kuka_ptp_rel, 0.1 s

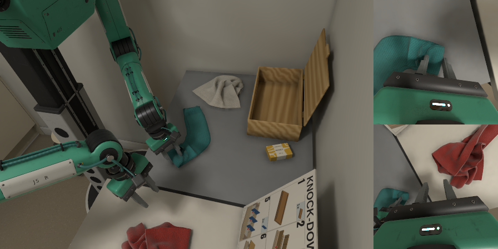R joints 8 62 -46 119 33 -65 70, 425 -340 973, 30 0 -96, -29 -95 -9, 40. L joints 6 -6 -53 79 -10 -76 20, 400 -112 840, 27 -5 -96, -57 -82 -12, 36. Torso joints 912. Camera 706 -623 1616, -29 63 -72, 95 28 -13

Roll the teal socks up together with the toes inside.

R: PTP_REL {A1 0.05, A2 -0.04, A3 0.00, A4 -0.05, A5 0.04, A6 -0.02, A7 -0.05}
L: PTP_REL {A1 0.03, A2 -0.01, A3 0.02, A4 -0.05, A5 0.03, A6 0.01, A7 -0.02}
